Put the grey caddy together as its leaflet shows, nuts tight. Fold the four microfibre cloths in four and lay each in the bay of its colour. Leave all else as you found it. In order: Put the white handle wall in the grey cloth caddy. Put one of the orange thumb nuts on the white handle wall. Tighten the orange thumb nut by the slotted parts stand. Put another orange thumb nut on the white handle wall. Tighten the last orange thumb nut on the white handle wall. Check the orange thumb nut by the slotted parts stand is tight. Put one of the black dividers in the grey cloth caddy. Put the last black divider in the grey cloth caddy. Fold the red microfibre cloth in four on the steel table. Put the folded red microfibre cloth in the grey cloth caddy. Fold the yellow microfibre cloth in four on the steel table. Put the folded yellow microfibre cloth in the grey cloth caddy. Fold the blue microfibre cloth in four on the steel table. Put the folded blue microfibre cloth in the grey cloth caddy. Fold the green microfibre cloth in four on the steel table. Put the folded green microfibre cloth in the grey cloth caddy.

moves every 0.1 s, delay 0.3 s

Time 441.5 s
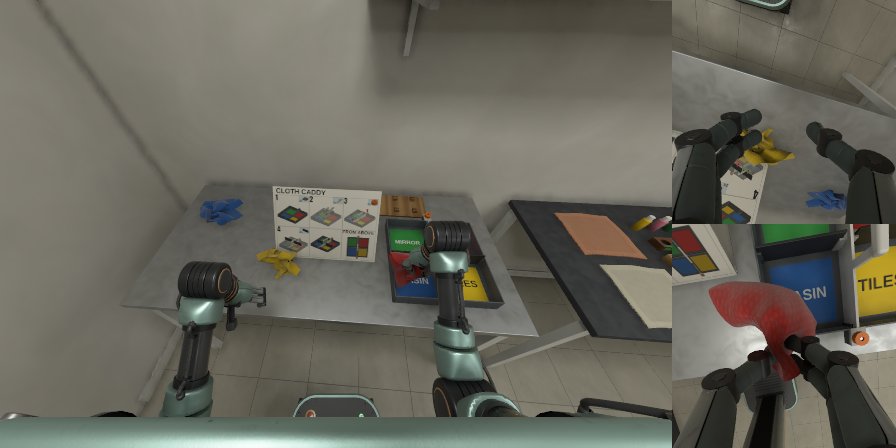C549 R560653334503598520598500483003t500488647i512507648m488509648e558631251 L437656311500598521402503483044t500531645i512470647m488470646e433633227 E500549

B507580495
B506579495
B506577495
B506577495
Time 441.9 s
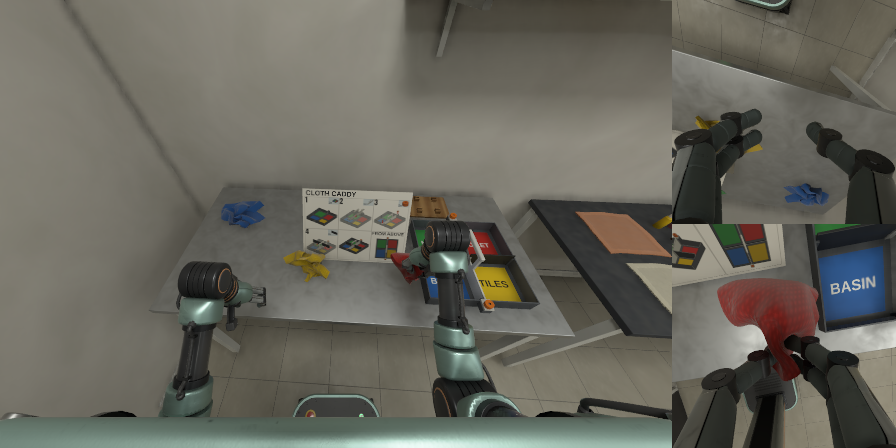C549 R561652334503598520598500483003t500488647i512507648m488509648e558631251 L437656311500598521402503483044t500531645i512470647m488470646e434633227 E500549

B507577496
B506575496
B506573496
B506572495
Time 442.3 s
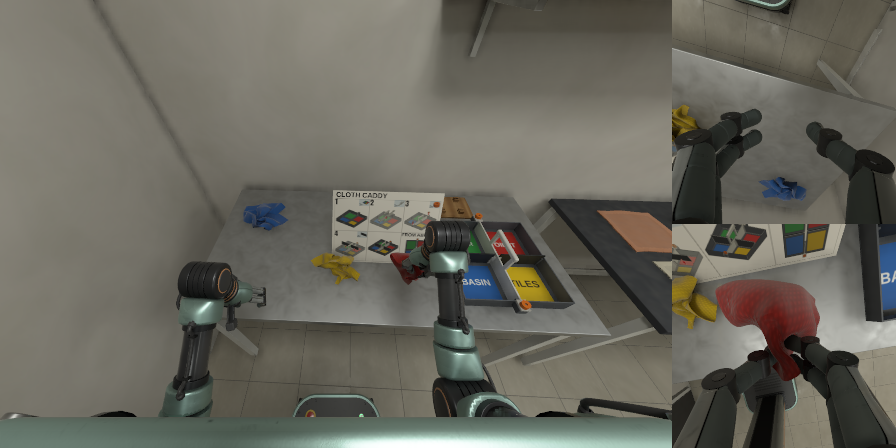C549 R561652334503598520598500483003t500488647i512507648m488509648e558631252 L437656311500598521402503483044t500531645i512470647m488470646e434633227 E500549

B506567496
B506565496
B505560496
B505556496
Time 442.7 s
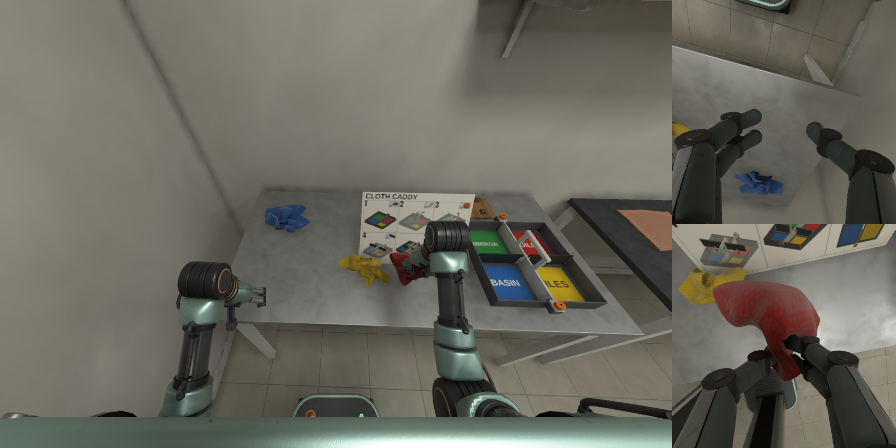C549 R561652334504598520598500483003t500488647i512507648m488509648e559631251 L438656311500598521402504483044t500531645i512470647m488470646e435633227 E500549

B504553497
B504549497
B503544497
B503539498
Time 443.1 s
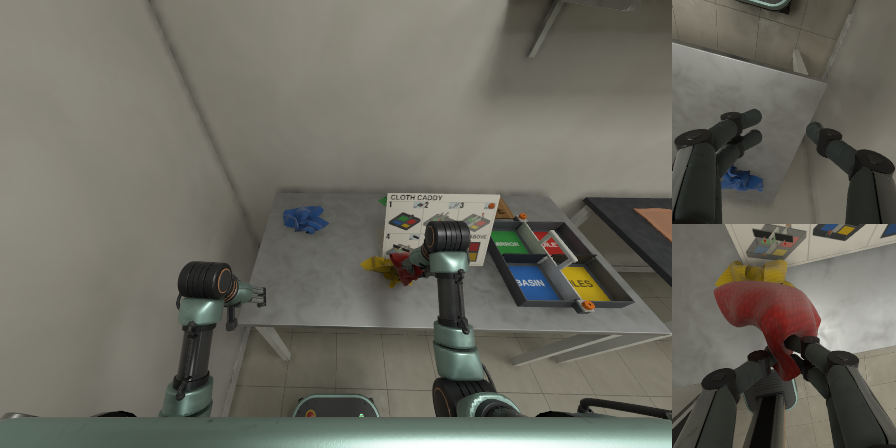C549 R561652334504598520598500483003t500488647i512507648m488509648e559631251 L437656311500598521402504483044t500531645i512470647m488470646e434633227 E500549

B503535498
B503529498
B502523498
B501518499
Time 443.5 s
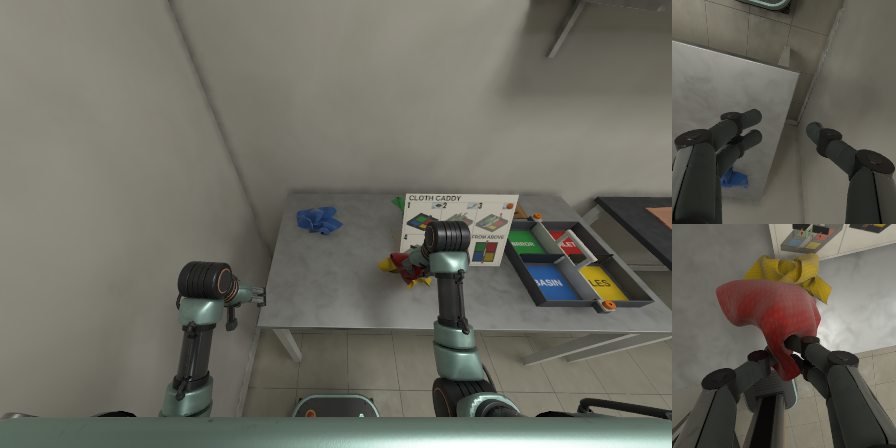C549 R561652334504598520598500483003t500488647i512507648m488509648e559631251 L438656311500598521402504483044t500531645i512470647m488470646e435633227 E500549

B501513499
B500507500
hold
hold
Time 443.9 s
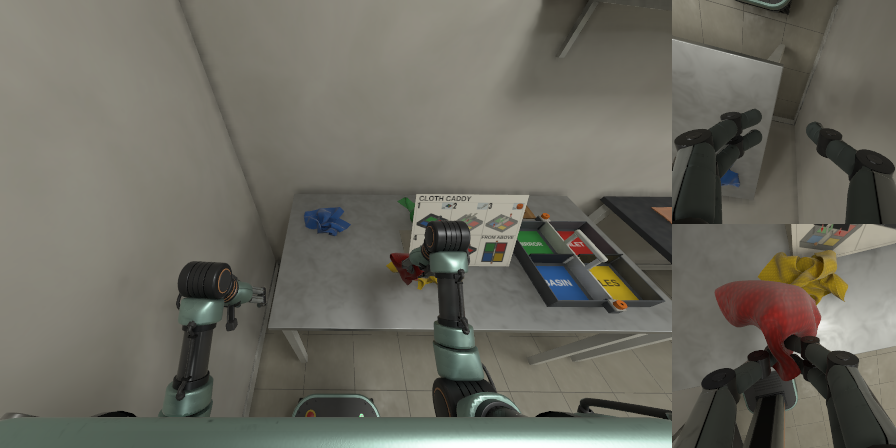C549 R561652334504598520598500483003t500488647i512507648m488509648e559631251 L438656311500598521402504483044t500531645i512470647m488470646e435633227 E500549

hold
hold
hold
hold
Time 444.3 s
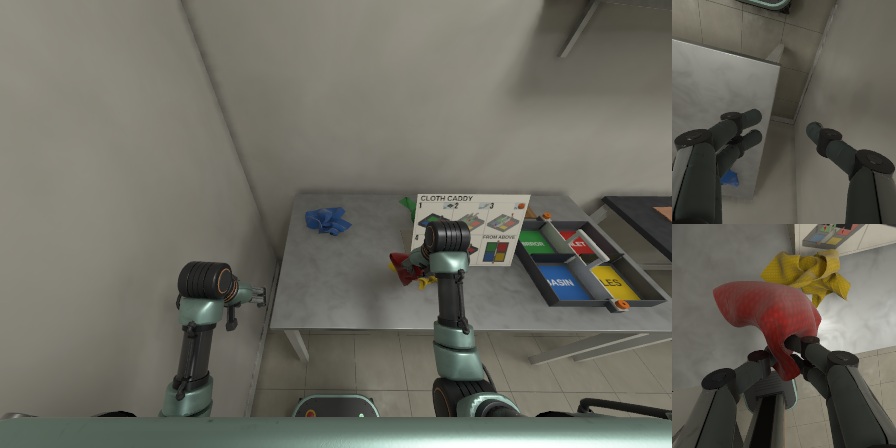C549 R561652334503598520598500483003t500488647i512507648m488509648e559631251 L437656311500598521402503483044t500531645i512470647m488470646e434633227 E500549

hold
hold
hold
hold
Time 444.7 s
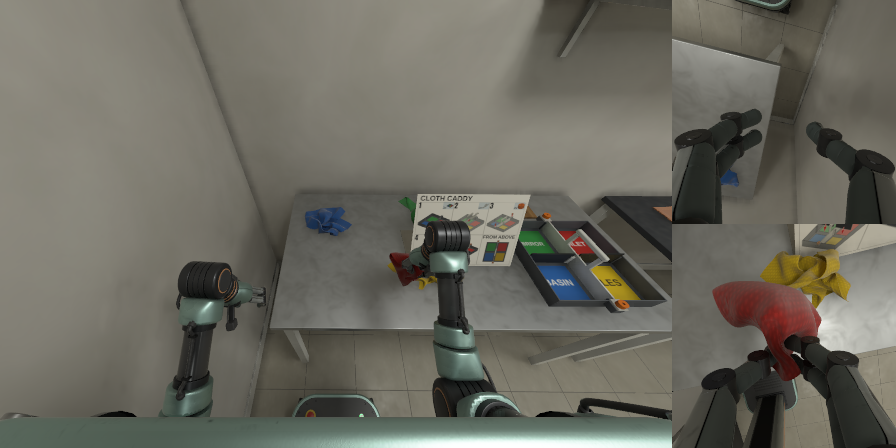C549 R561652334503598520598500483003t500488647i512507648m488509648e559631251 L437656311500598521402503483044t500531645i512470647m488470646e434633227 E500549

hold
R492502508500498502500
R483505518499497503500
R475507527498495505500
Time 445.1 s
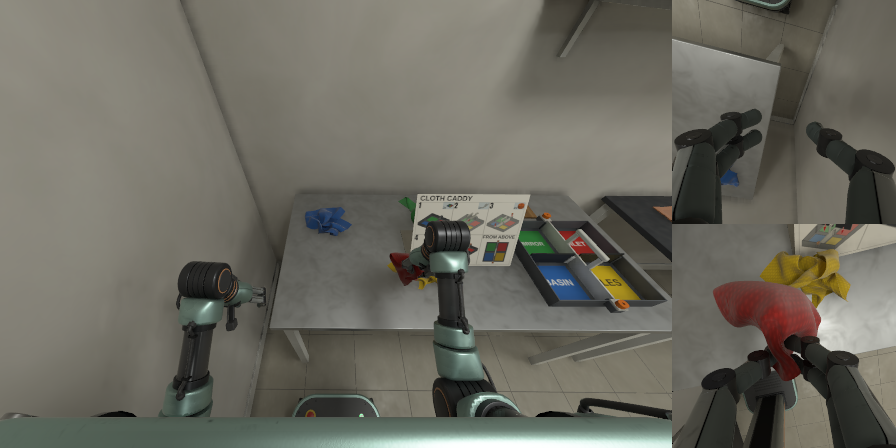C549 R561652334503598520598500483003t500488647i512507648m488509648e559631251 L437656311500598521402503483044t500531645i512470647m488470646e434633227 E500549

R470508532498494506500
R469509534498494506500
R468509534498494506500
R469509534498494507500
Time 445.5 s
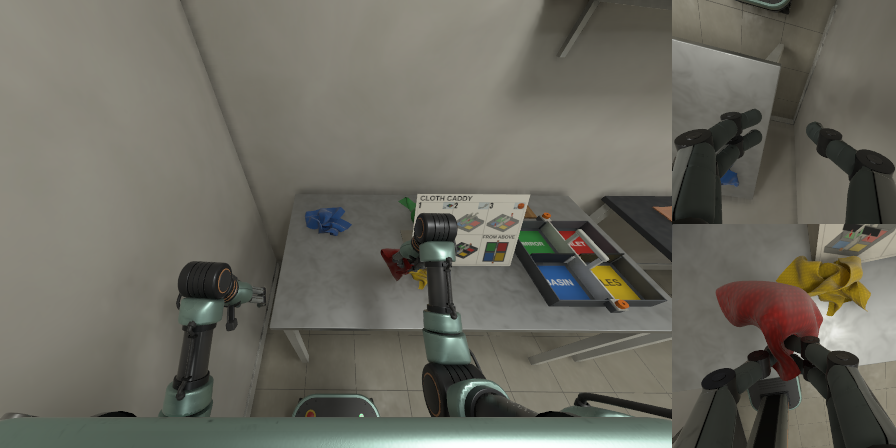C549 R552656344496598517599506489003t500488647i512507648m488509648e553628260 L437656311500598521402503483044t500531645i512470647m488470646e434633227 E500549

R470509531498494507500
R474516520496495507500
R478524506493496506500
R482532492490497506500
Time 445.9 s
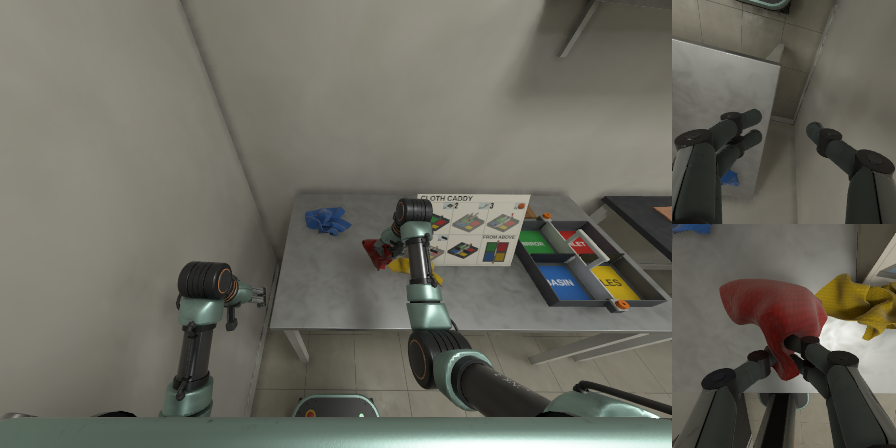C549 R538660358486598513599514497003t500488647i512507648m488509647e549621273 L437656311500598521402503483044t500531645i512470647m488470646e434633227 E500549

R486534483489498506500
R490531481490499505500
R492525485492499504500
R496512492
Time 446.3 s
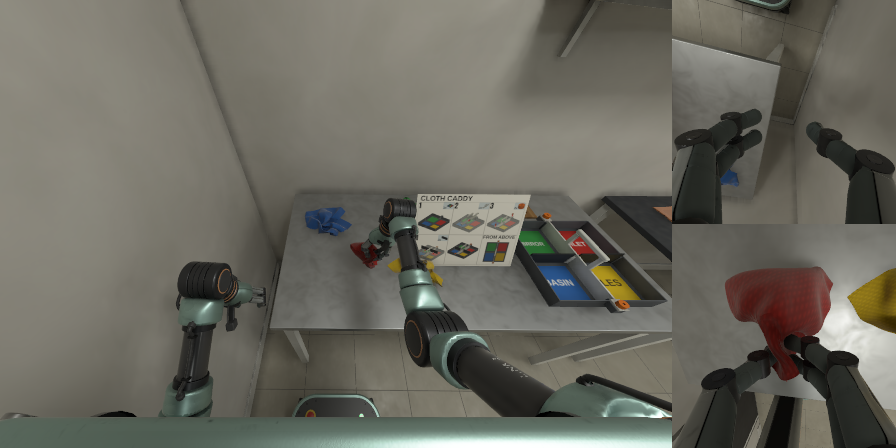C549 R530672357478598499598522499003t500488647i512507648m488509647e548618278 L437656311500598521402503483044t500531645i512470647m488470646e434633226 E500549

R499504496499500501500
hold
hold
R500500499 L500500499
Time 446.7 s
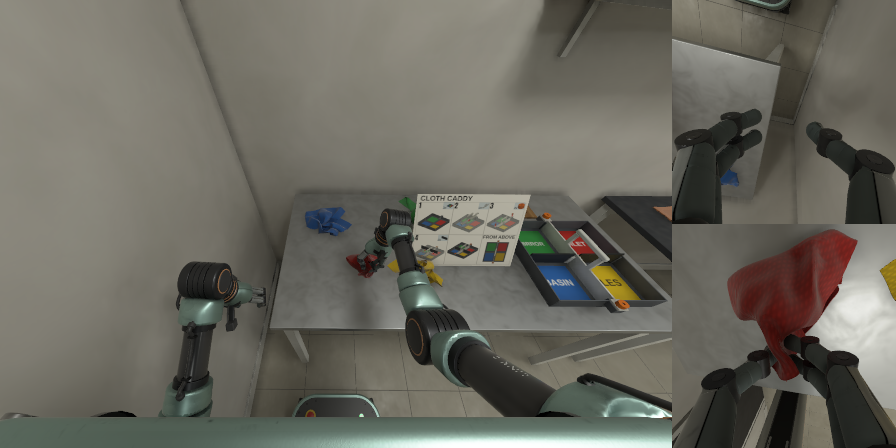C549 R528679353474596492597525498002t500488647i512507648m488509647e549618278 L437656311500598521402503483044t500531645i512470647m488470646e434633226 E500549

R500506499e501506502 L500506499e500507501
R500515499e501515502 L500515499e500516501
R501522499e501521502 L501523499e501522500
R501526500e501521502 L501526499e501522499
R500525500e501520502 L500525499e501522499
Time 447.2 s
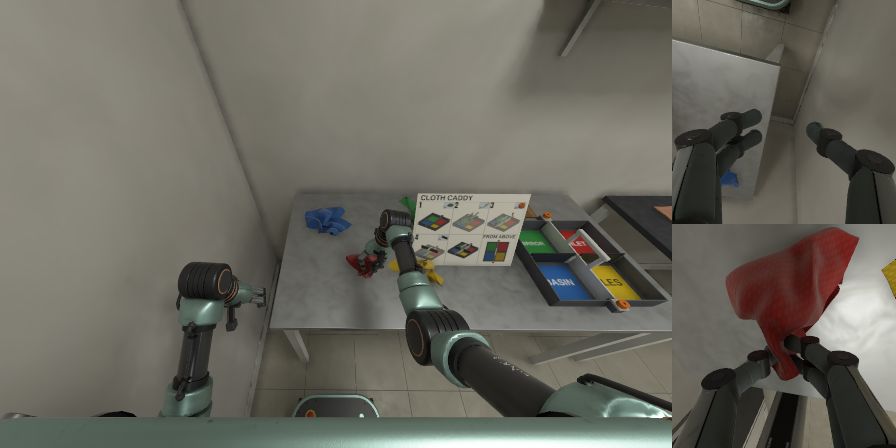C549 R528679353474596492597526498002t500488647i512507648m488509647e549618278 L437657311500598521402503483044t500531645i512470647m488470646e434633226 E500549

R500522499e500521501 L500522499e500522500
R500518499e500521501 L500518499e500522502
R500513498e500521501 L500513498e500521504
hold
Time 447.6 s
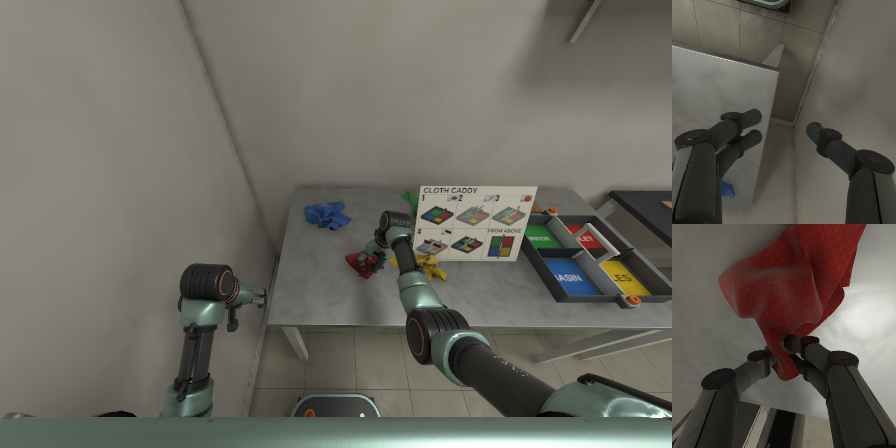C549 R528681353474596492597526498002t500488647i512507648m488509647e549618279 L437658311500598521402503483044t500531645i512470647m488470646e434633226 E500549

hold
hold
hold
hold
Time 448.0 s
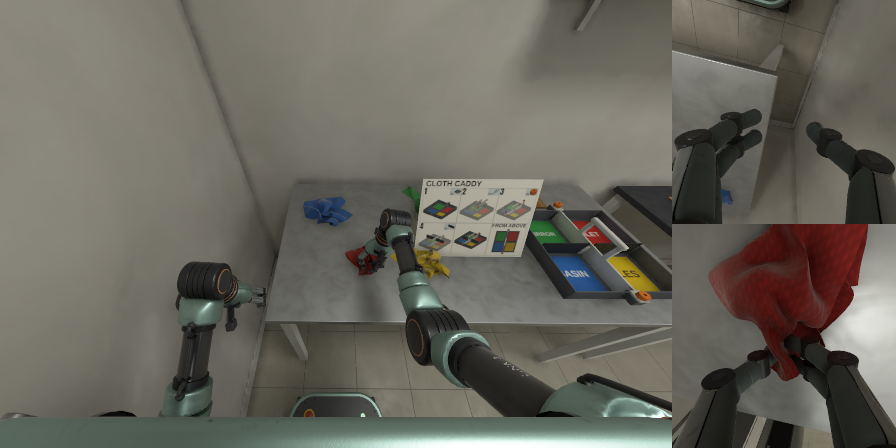C549 R528679353474596492597526498002t500488647i512507648m488509647e549618278 L437656311500598521402503483044t500531645i512470647m488470646e434633226 E500549

Rt500524487i500482491m500482492
Rt500513492i500493495m500493495
Rt500496498i500509499m500507499
Rt500489499i500516500m500514500
Rt500487500i500517500m500515500
Rt500489500i500512500m500510500
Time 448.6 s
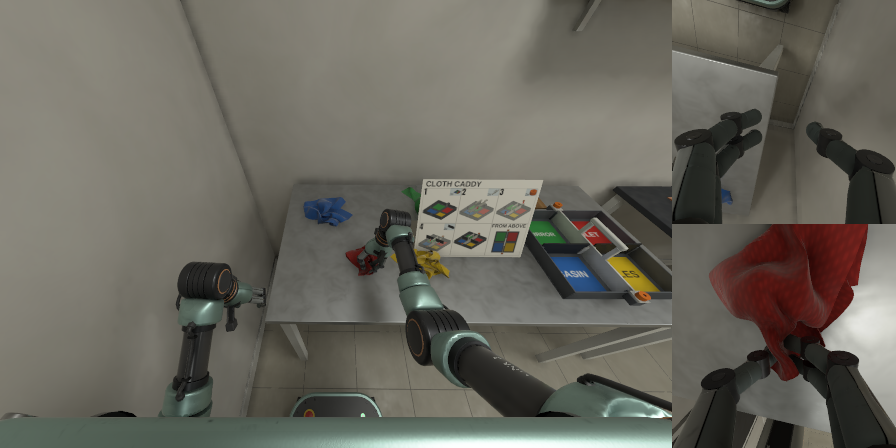C549 R528679353474596492597526498003t500488646i512507647m488509647e549618278 L437656311500598521402503483044t500531645i512470647m488470646e434633226 E500549

Rt500496500i500505500m500504500
Ri500501500
Rt500501500i500499500
hold
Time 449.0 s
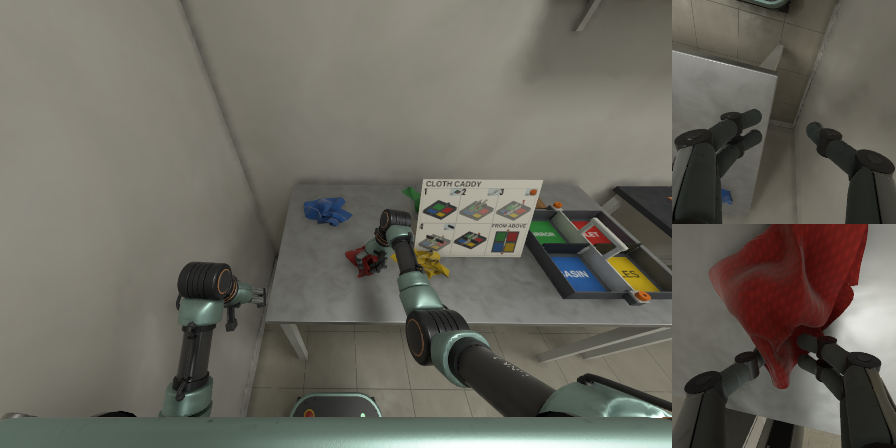C549 R528679353474596492597526498031t500475645i512523647m488523646e549618278 L437656311500598521402503483044t500531645i512470647m488470646e434633226 E500549

hold
R500485499t500502500i500499500m500499500
R501471499500499500500t500509497i500494498m500493498
R501467499502496500500t500504499i500497499m500497499
R502473499504491499500t500510497i500491498m500492498
R502481498505487498500t500497502i500501501m500502501
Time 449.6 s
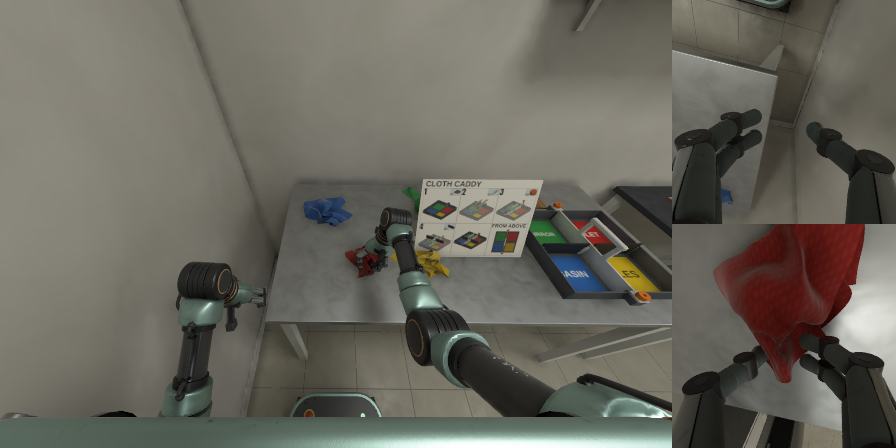C549 R528674353474596492597526499027t500478645i512522646m488522646e548618278 L437656311500598521402503483044t500531645i512470647m488470646e434633226 E500549

R503486499506484498500t500496502m500502501
R503490499507483498500
R503491499508483498500
R503490498508483498500
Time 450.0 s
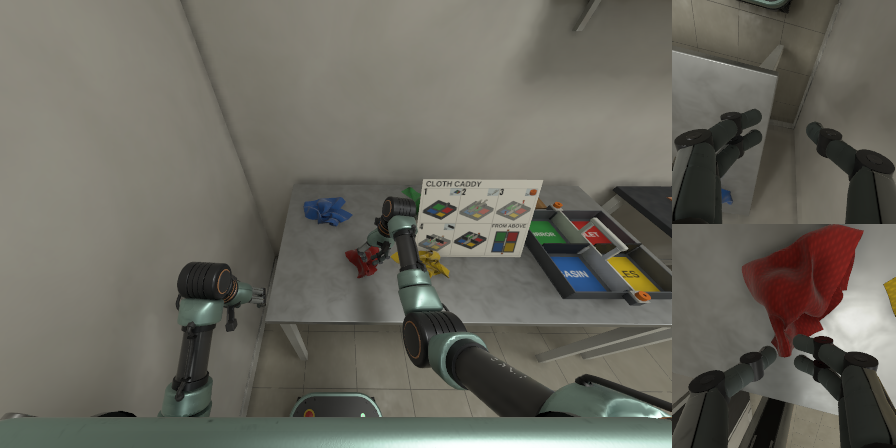C549 R529665353477597495596523516021t500481645i512519646m488519646e547619277 L437656311500598521402503483044t500531645i512470647m488470646e434633226 E500549

R503490498507483498500
R504490498507483498500
R504491499508483498500
R503490499508483499500
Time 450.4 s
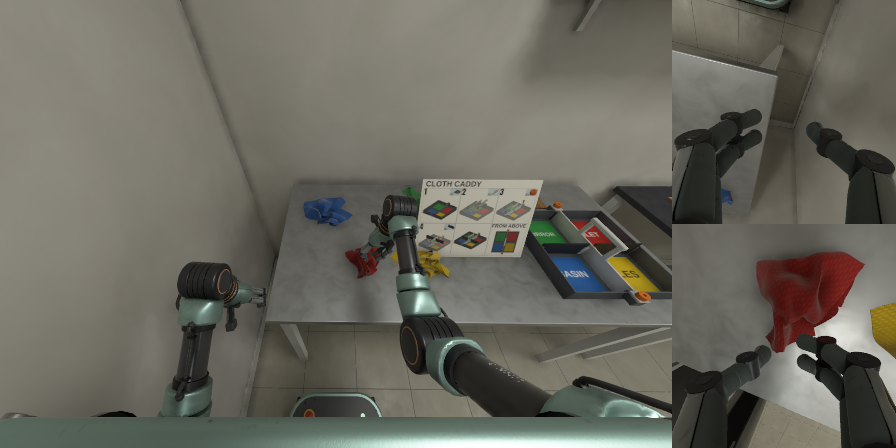C549 R530661353481598500589518541025t500478646i512520646m488521646e545620275 L437656311500598521402503483044t500531645i512470647m488470646e434633226 E500549

R503491499507483499500
R503492498506486498500
R502494499505490498500
R501496499
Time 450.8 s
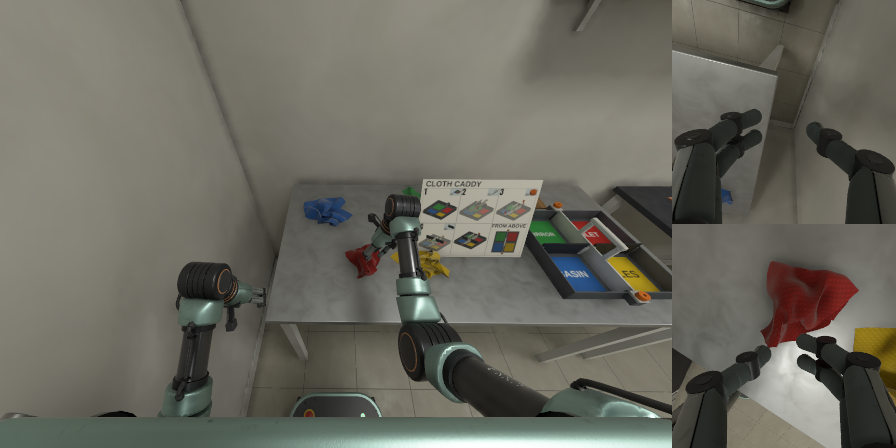C549 R531658353482598506577510563025t500478646i512520646m488521646e545621272 L437656311500598521402503483044t500531645i512470647m488470646e434633226 E500549

R501498499501498500500
hold
hold
R500500499500495500500t500501500
